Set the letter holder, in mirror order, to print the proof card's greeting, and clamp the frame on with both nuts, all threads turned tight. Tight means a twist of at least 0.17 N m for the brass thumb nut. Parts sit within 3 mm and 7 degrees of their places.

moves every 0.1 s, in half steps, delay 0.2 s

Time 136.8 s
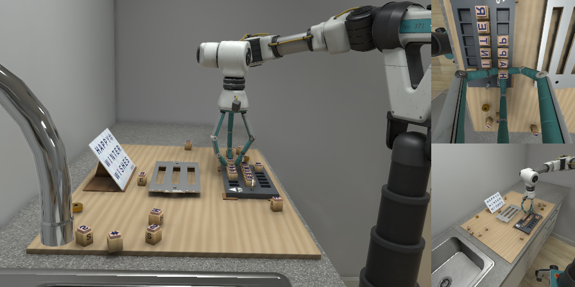C514 R512573504502600500411502546021t500482699i516509699m489507698e532496590

R501504498
hold
hold
hold
Rt500504499i496495498m501499499
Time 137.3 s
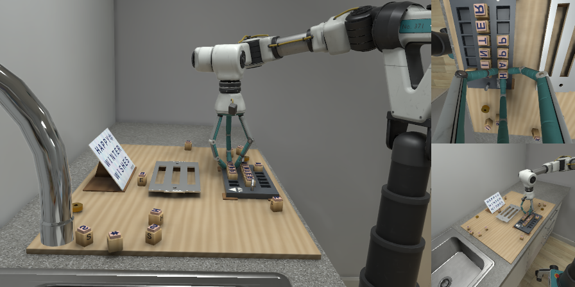C514 R512575504506600500411506546021t500482699i516509699m489507698e532497589

Rt500499500i499500500m500500501
Ri501500500m499501500
Rt500498500i501501500m498501500
Rt500498500i502501500m498501500
Rm498501500
Ri501500500m498501500
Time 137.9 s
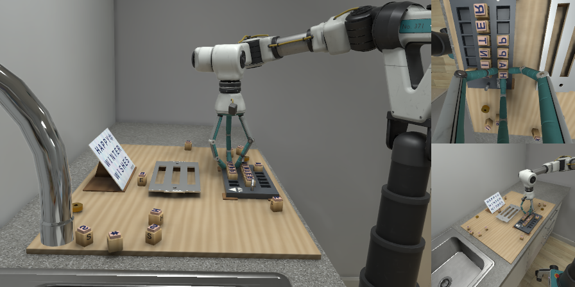C514 R512575504506600500411506546024t500480699i518511699m488507698e532497589

Rm495503500
Rm496502501
R501496498m497502501
R501492498m498501501
R503486500
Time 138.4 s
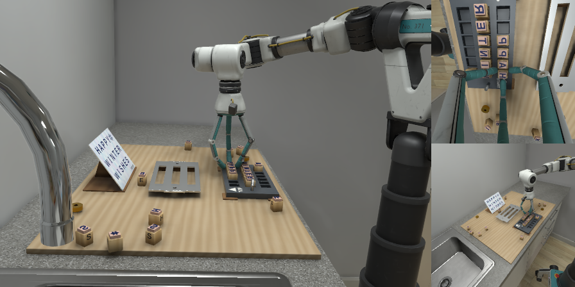C514 R512575504506600500411506546030t500478699i519511699m482510699e532497589

R504480498t500497500i502501500m497502500
R504472498
R501468498i502501500m498501500
R497468500
R484474505
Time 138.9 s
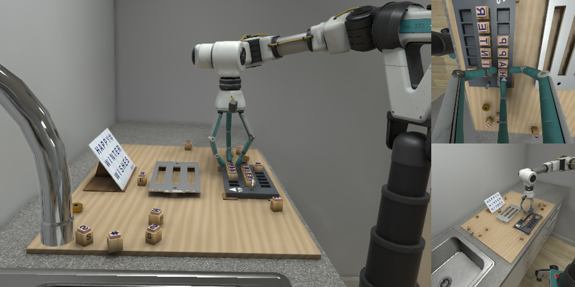C514 R512572504506600500411506546036t500475699i521512699m479512700e531496590

R466482510502502501500
R441490517502504501500
R415494522500506503500
R393496529500508503500
R378498532499510504500
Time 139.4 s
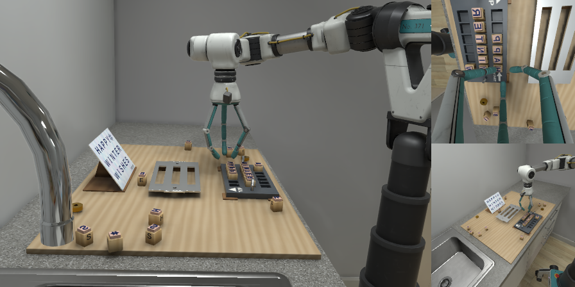C514 R507568506506600500412505547037t500475699i521512699m479512700e531495589

R368498535499510504500
R364498537501510506500
R363496536502510504500
R364496537502510504500
R363496536501510506500
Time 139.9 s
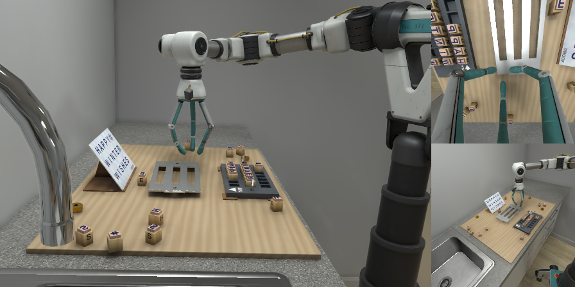C514 R481568512504600500415504552037t500475699i521512699m479512700e529495586

R364498537501510506500
R364496537501510506500
R368498535501510506500
R380498532501508506500
R396502528501508506500
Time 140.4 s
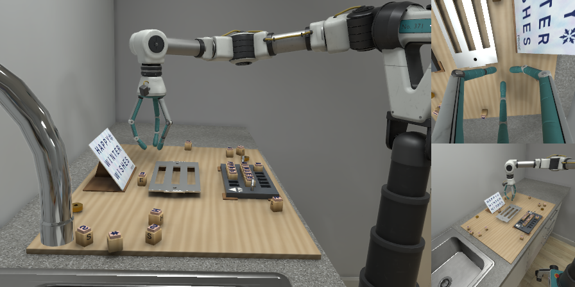C514 R449568521503600500419503559037t500475699i521512699m479512700e520493570

R422504522
R447506516
R470504508502502504500
hold
hold
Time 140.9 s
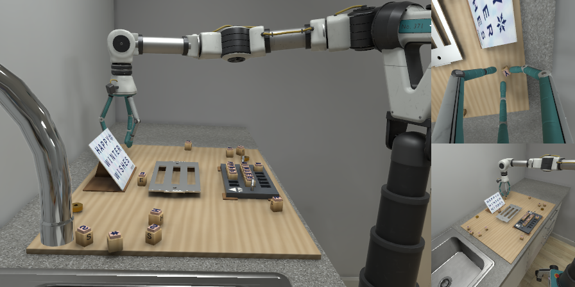C514 R430569526502600499422502563037t500475699i521512699m479512700e515490553

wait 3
R506496499
hold
R508494499
hold
hold
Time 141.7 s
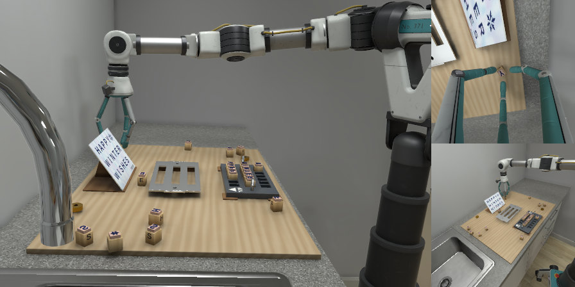C514 R428570526500600500422500563037t500475699i521512699m479512700e515490553

hold
hold
R506502502500496500500
R508510503500492500500
R508518503500490500500
R508524503499492502500
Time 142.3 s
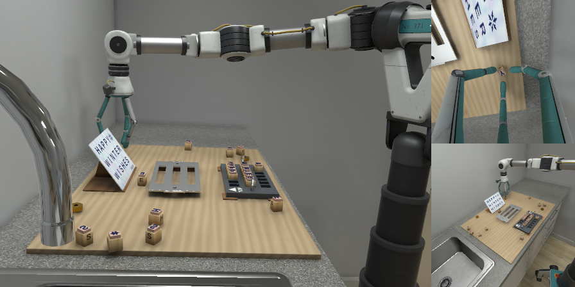C514 R429570526500600500422500562037t500475699i521512699m479512700e515490553

R507526500
R507526500t500502501i498499500m503498500
R506518499500498500500t500507501i496498500m504497500
R506512499t500509500i496498500m504497500
Rt500506500i496498500m505498500
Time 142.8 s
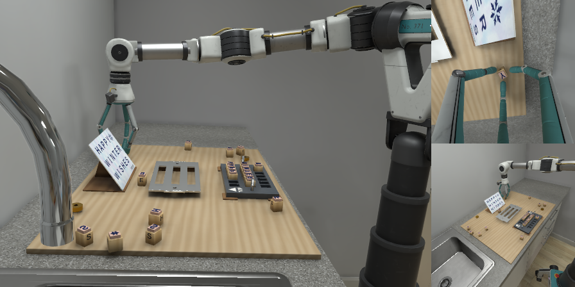C514 R429576527500600500419500559031t500478700i520511699m481511700e515493554

Rt500500499i496498500m501500500
Rt500499500i496498500
Rt500506499i497498499m505496498
Rt500511497i493495497m510493496
Rt500513496i489493495m515490495
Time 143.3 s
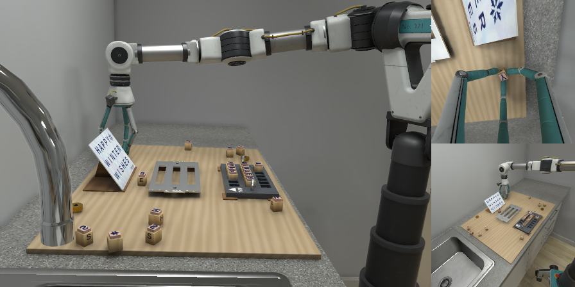C514 R429577527500600500419500558024t500482700i514508699m483511700e515494553

Rm514489495
Rt500507498i495497498m509491497
hold
hold
R506490499m509490497
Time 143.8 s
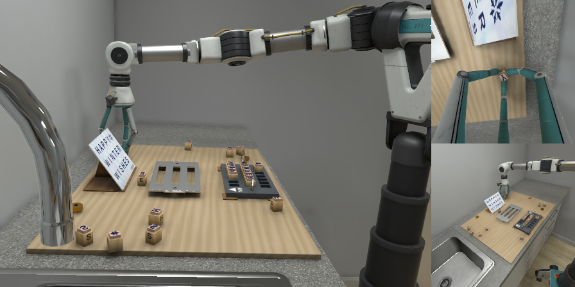C514 R429577527500600500419500558021t500484699i512507698m484512699e515494553

R506482499
R507468497
R511458495500498500500
R524450488500492500500
R540450479500486500500
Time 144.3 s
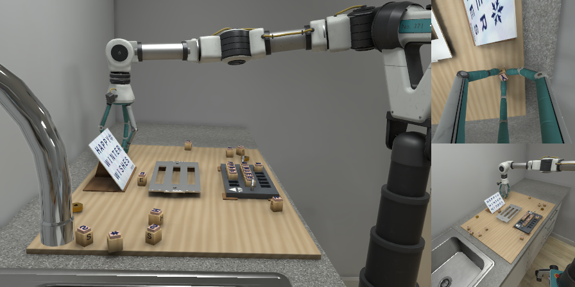C514 R429574527500600500419500558021t500484699i512507698m483511700e515493554

R565456465500476500500
R586466453500468500500
R608478440500458500500
R621488432500452500500t500509497i493497498m511489495
R629494428500450497500t500510497i492496498m512488495
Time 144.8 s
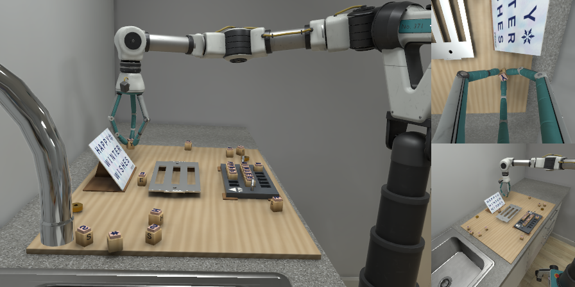C514 R442565519499600500410499543021t500484699i512507698m483511700e519492567

R633496426500448497500t500511497i491495497m513487494
R633498426500448497500
R631498425498448499500
R631496425498448499500
R631498425500448497500
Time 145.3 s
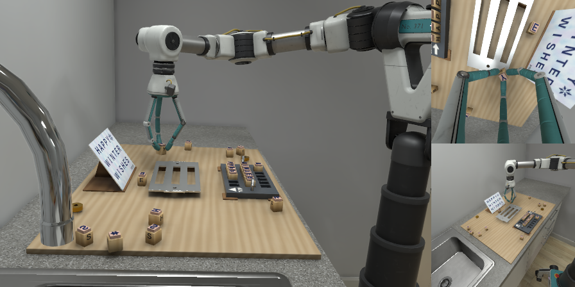C514 R466565506499600500401499511020t500484699i511507698m483511700e522494575

R631498425501448498500t500508497i496498498m509490496
R631498425501448498500
R629496428501448498500i496498499e492508480
R625496430500450497500t500508498e490506473
R609500438498456499500
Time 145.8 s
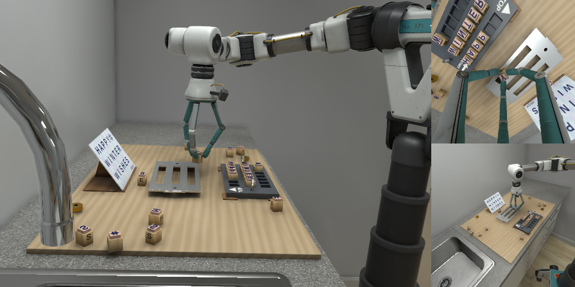C514 R495565489499600500405499470021t500484699i512508698m483511700e522496573

R592504448498464499500
R567506462498474499500
R548506475501482498500
R527504487
hold
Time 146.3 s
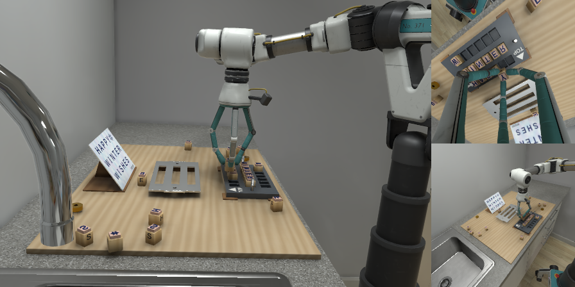C514 R513566479500600500415500447021t500483699i512508698m483510700e520498567

hold
Ri497497499
hold
hold
hold
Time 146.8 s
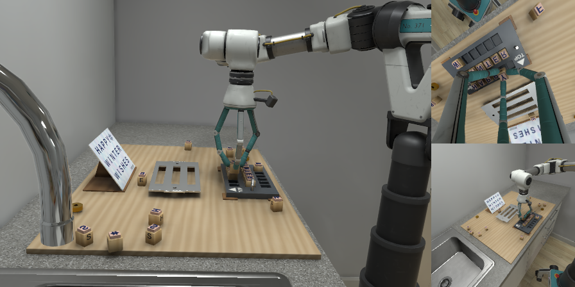C514 R514567479500600500416500446021t500483699i512507698m483510700e520498567

hold
R500498497
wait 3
R503498500
hold
hold
R503504500500498500500
R506510499500496500500
R504518501500494500500
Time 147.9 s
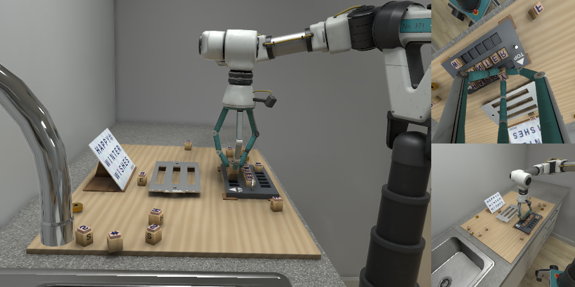C514 R514567479500600500416500446021t500483699i512507698m483510699e520498567

R504522501
R503526500
R503524500501500498500
R501522498501500496500
R500518497500500493500
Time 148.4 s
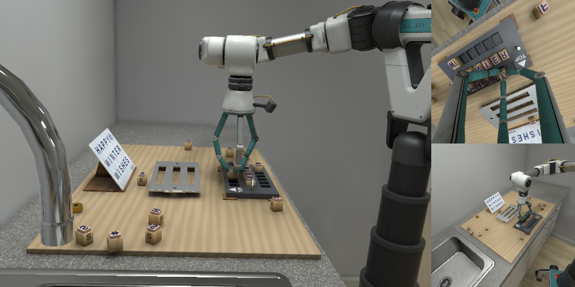C514 R514571479500600500417500443021t500483699i512507698m483510699e521500567

R500514497500500493500
R500508500500500493500
R501504498
hold
hold
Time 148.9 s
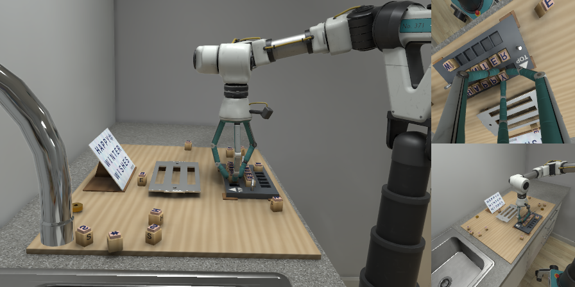C514 R514575479505600501418505444021t500483699i512507698m483510699e521501566

R503498500
hold
hold
Rt500505499i498499499m505495498
Rt500499500i499500500m500500501
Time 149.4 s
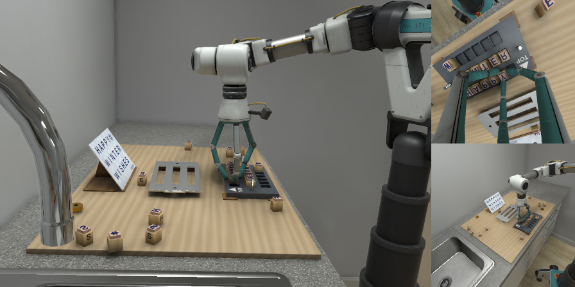C514 R514575479506600501418505444021t500483699i512507698m483510699e521502566

Ri501500500m499500500
Rt500499500i502501500m499501500
Rt500498500i503501500m498501499
Rt500497500i503502500m498501500
hold
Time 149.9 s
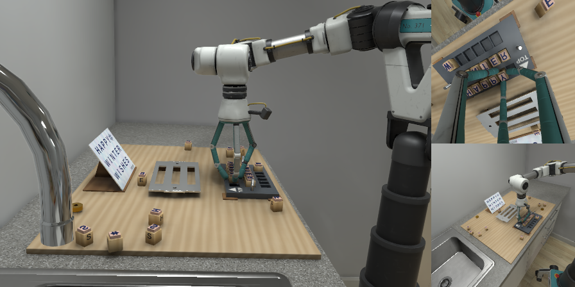C514 R514575479506600501418505444026t500481700i514508699m481512700e521502566

Ri503502500m500499500
hold
Ri502502501
Ri502501501
R503496500t500499500
R503492500
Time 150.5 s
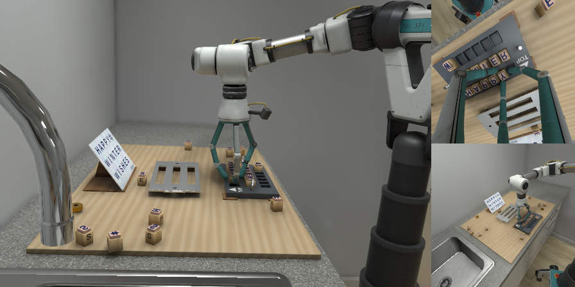C514 R514575479506600501418505444032t500478700i519511699m480511700e521502566

R503488500
R503480500t500498500i502502500m498501500
R504472498
R504464498i502501500
R504458498
R503456500
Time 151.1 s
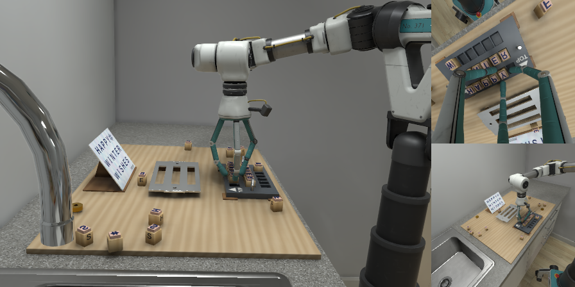C514 R514572479506600501418505444036t500476700i521513700m479512700e520500566

R503456500
R503462500
R503470500
R501480498
hold
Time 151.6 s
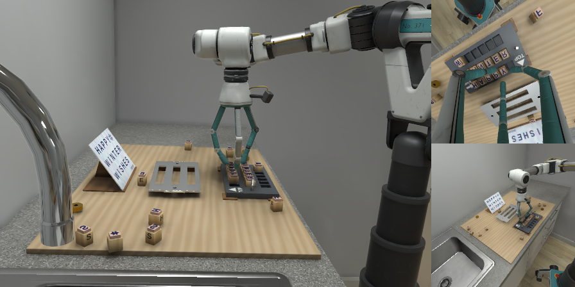C514 R514564479506600501418505444037t500475700i522512700m478512700e520497566

hold
hold
hold
B502504500
B505512500
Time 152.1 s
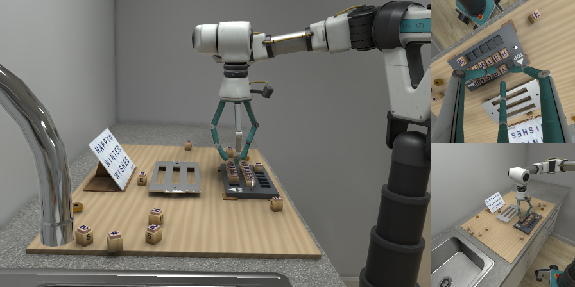C514 R513562479506600501418505444037t500475700i522512700m478512700e519497566

B509521500
B512530500
B515538500
B518545501
B521551501
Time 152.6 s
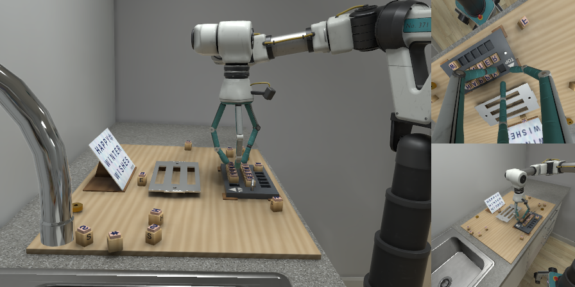C514 R514562469506600500418505444037t500475700i522512700m478512700e520497556

B523556500
R502498501 B525559500
B526562501
B527564501
B527565501
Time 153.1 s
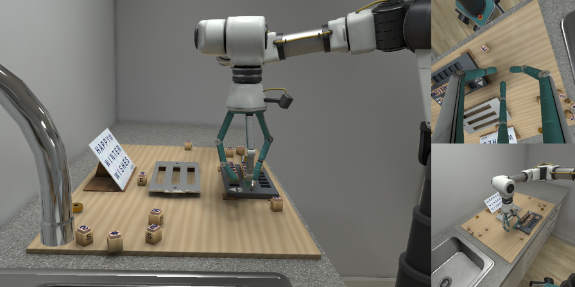C514 R517562436506600501418505443037t500475700i522512700m478512700e522497526

B526564500
B525563500
B525560501
B523555501
B521550501
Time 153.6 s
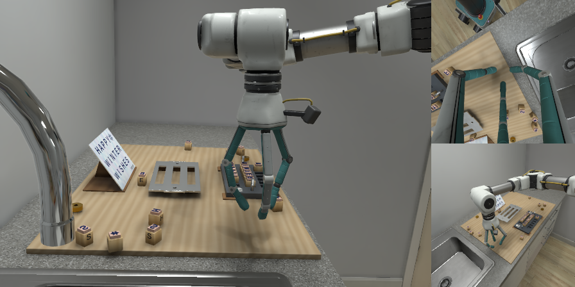C514 R520562399506600501418505443037t500475700i522512700m478512700e525497490

B518544500
B515536500
B511528500
B508520501
B505512500
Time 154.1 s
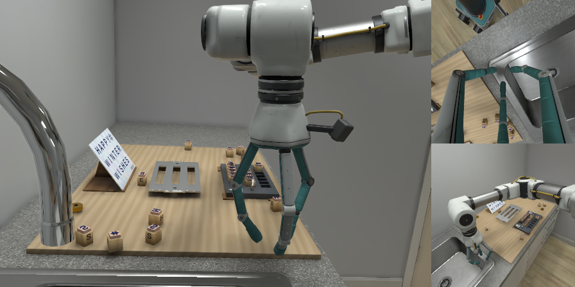C514 R522562373506600501418505443037t500475700i522512700m478512700e528497463

hold
hold
hold
hold
hold
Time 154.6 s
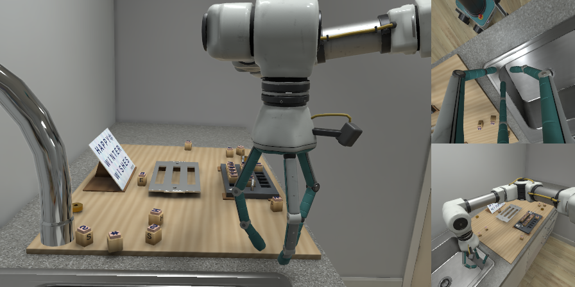C514 R522562370506600501418505443037t500475700i522512700m478512700e528497457

hold
hold
hold
hold
hold
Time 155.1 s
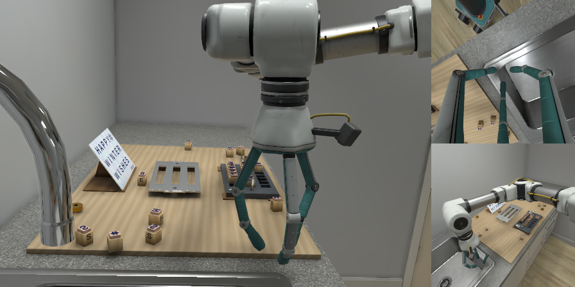C514 R523562369506600501418505443037t500475700i522512700m478512700e528497456

R493498503500508500500
R481500509502516501500
R459504519502534501500
R436506527503550502500
R407508539502572504500
R386508548504588505500
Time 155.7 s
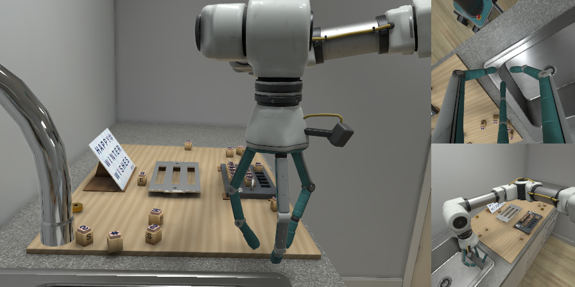C514 R520563370506600501414505450037t500475700i522512700m478512700e528496457

R373510556504600505500
R365512560504606505500
R364514562504608505500
R363512559504608505500
R364512557501606506500
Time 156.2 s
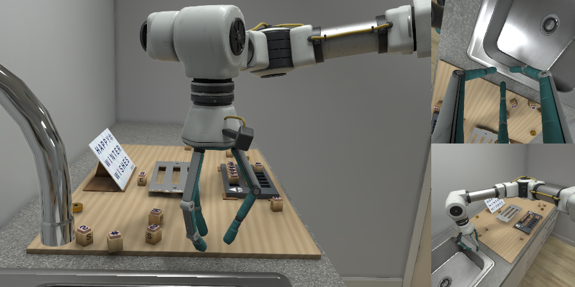C514 R496565380504600500401504509037t500475700i522512700m478512700e529496461

R368510555501602506500
R384510551501592506500
R404508544501578506500
R430506531502556504500
R456502520502538504500
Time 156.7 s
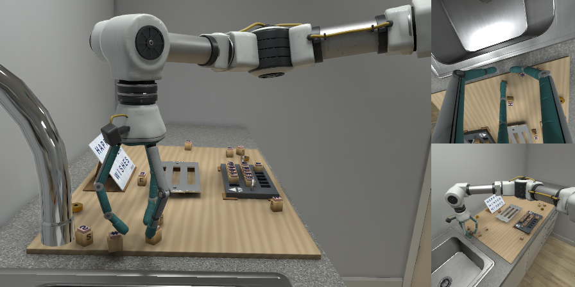C514 R465568393502600499438502579037t500475700i522512700m478512700e527495456

R477498511500520503500
hold
hold
hold
R504498498
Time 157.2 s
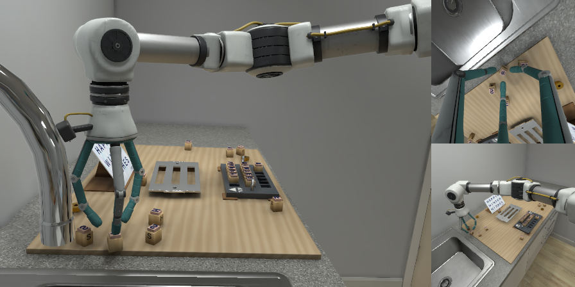C514 R457569397501600500457501590037t500475700i522512700m478512700e527495453

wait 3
R504496498
hold
hold
R507502497
R508510499502500501500
R508520499
R508524499
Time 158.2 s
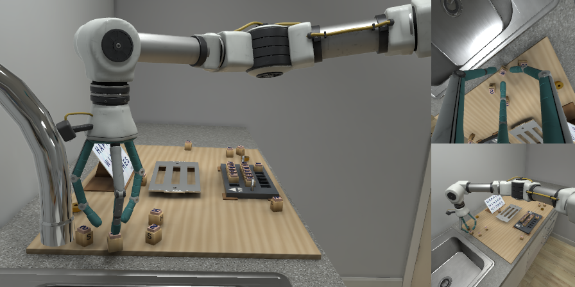C514 R457569396500600500457500590037t500475700i522512700m478512700e527495453

R508526499
R506526499t500503500i497499500m503499500
R506520499t500505500i495497500m505498500
R503512500t500505500m505497500
Rt500505500i495497500m504497500
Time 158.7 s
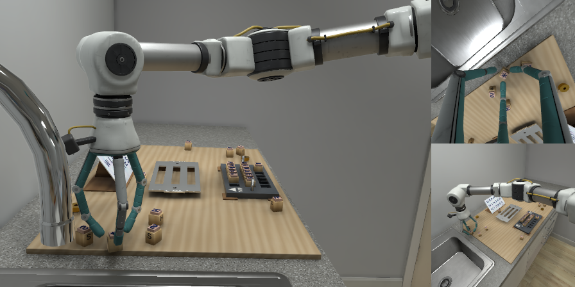C514 R458575396500600500457500590036t500476700i521512700m479512700e527497454

Rt500505500i499500500m500499500
R504500498t500503499i494497498m505497498
Rt500506497i489495496m511495496
Rt500508497i486492495m515493495
hold
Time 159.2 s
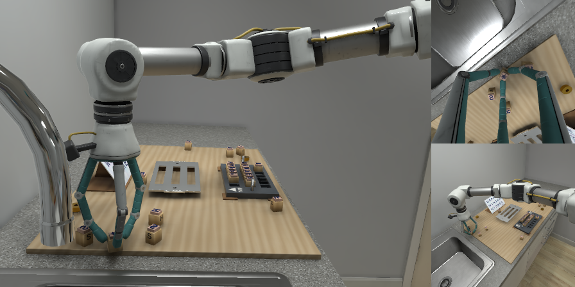C514 R458577396500600500457500590022t500485699i516508699m483508699e527498453

hold
Rt500505498i486495495
hold
R503496500
hold
hold
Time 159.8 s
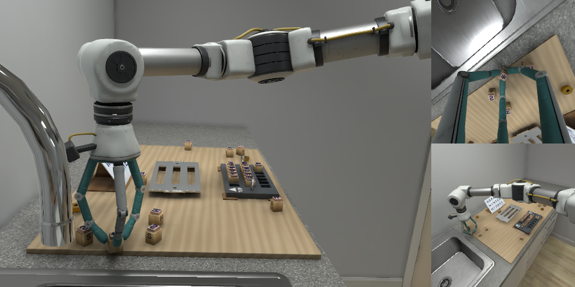C514 R458577396500600500457500590020t500487698i516507699m484507699e527498453

R503490500
R503482500
R504470501
R508460503
R515454513500502500500
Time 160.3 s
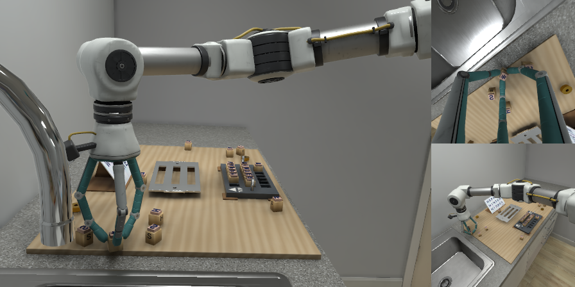C514 R458576396500600500457500590020t500487698i516507699m484507699e527498453

R526452529500506500500
R541458552500508500500
R554464572500510500500
R570476590500514500500i486496495
R579486602500516500500
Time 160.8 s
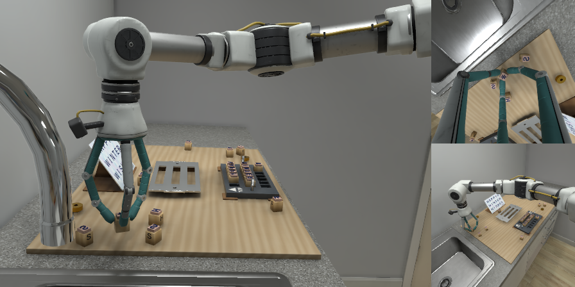C514 R461568400499600500459500591020t500487698i516507699m484507699e529495460

R585494611501518498500
R588496613500518497500
R590496615500518497500
R590496615498518499500
R590496615501518498500
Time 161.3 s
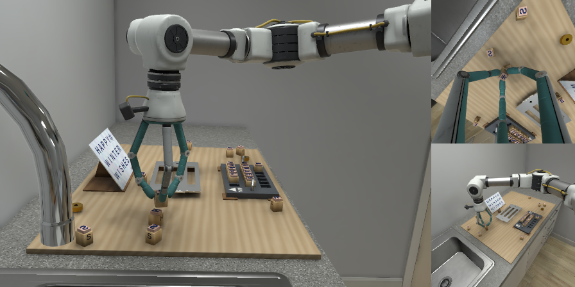C514 R478565424499600500471500596020t500487698i515508698m484507699e545490488

R588496613501518498500
R588496613501518498500
R588496613500518500500i486496496m515495495
R587496612500516500500
R584496605498516499500
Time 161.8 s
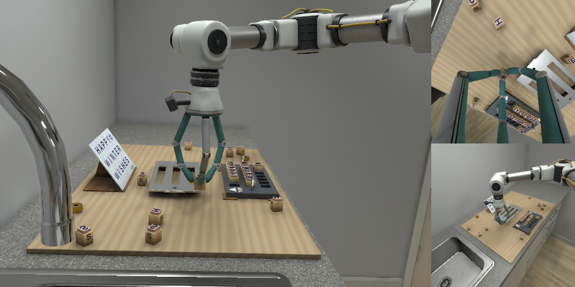C514 R494565446500600500482499598019t500487698i515508698m484507699e561481504

R573500593500514497500e586440538
R561502576500512497500
R544506555
R530506537500506500500
R519504519
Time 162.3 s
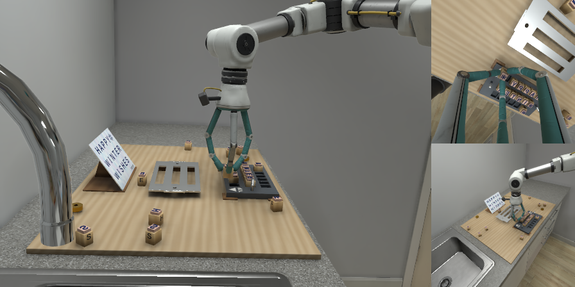C514 R511566468500600500494500600020t500487698i516508699m484507699e583465516

hold
R504498501
hold
Rt500504499m516496495
hold
R503500500i485496495
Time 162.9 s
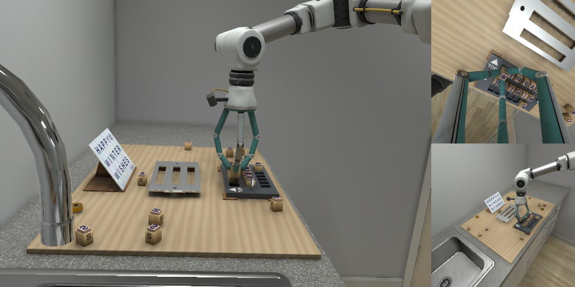C514 R514567472500600500496500600020t500487698i516508699m484507699e585463516

R503504500503498500500
R504512501503496500500
R504518501
R503524500501498498500
R501524498500498497500
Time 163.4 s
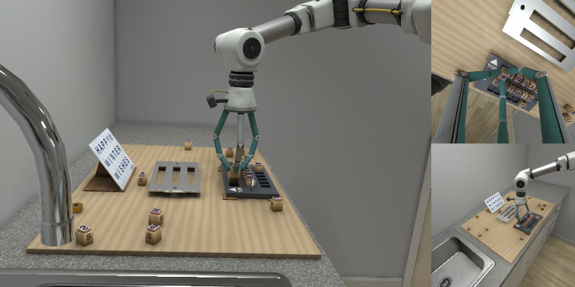C514 R514568472500600501494499600020t500487698i516508699m484508699e584463516

R500522497499500494500
R498518499500500493500
R500514500500500493500
R501510498500500493500
R501506498
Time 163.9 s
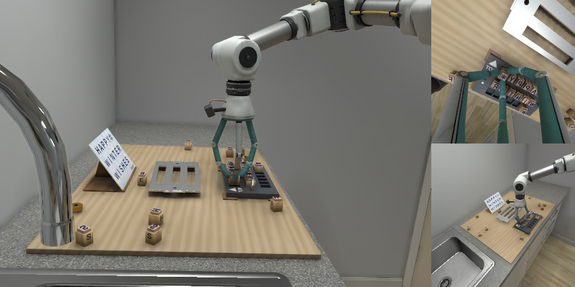C514 R514573472503600501494499600020t500487698i516508699m484508699e582465515

hold
hold
hold
Rt500503499i488497496m512497496
Rt500501500i496499499m504499499
Rt500499500i501500500m499500500
